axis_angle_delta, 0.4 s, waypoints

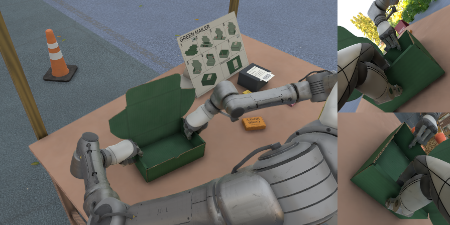R 571 -88 47, 26 -4 -96, 23 97 2, 0, tips 16 38 134, 18 58 134, 7 49 66, -11 47 61. L 629 148 53, 15 -50 -86, 20 86 -47, 0, tips 16 -38 134, 19 -59 134, 7 -49 68, -11 -47 60. Base. Camera 24 559 938, 54 -51 -67, -69 -73 0

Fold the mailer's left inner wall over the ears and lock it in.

right position: 0.0 -0.2 0.0; rotation: 0.99 0.12 0.00 0.7; gripper: 0.1; thumb: 0.0 -0.1 0.0; index: 0.0 0.2 0.0; middle: 0.0 0.0 0.1; ring: 0.0 0.0 0.1
left position: -0.2 -0.1 -0.3; rotation: 0.98 -0.20 0.00 11.6; gripper: 0.0; thumb: 0.3 -3.0 -1.3; index: 0.4 2.7 -1.5; middle: 0.0 0.1 0.1; ring: 0.0 0.0 0.0
base: 0.0 0.0 0.0
